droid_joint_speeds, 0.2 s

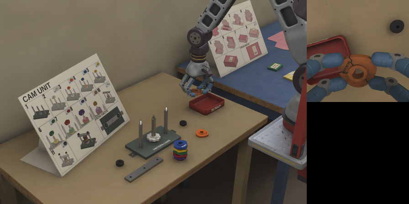R joints -14 26 125 1 29 -60, 712 106 879, 0 1 -100, 28 96 1, 34, tips 19 -25 130, 18 25 130, -18 22 130, -18 -23 130. Torso joints 394. Base. Camera -291 1374 1746, 61 -62 -49, -71 -70 1

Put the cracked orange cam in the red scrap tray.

[0.47, 0.13, 0.07, -0.04, -0.20, -1.04, 0.85, 0.000, 0.000, 0.000, 0.000, 0.000, 0.000, 0.000, 0.000, 0.000, 0.000, 0.000, 0.000, 0.000, 0.000, 0.000, 0.00]
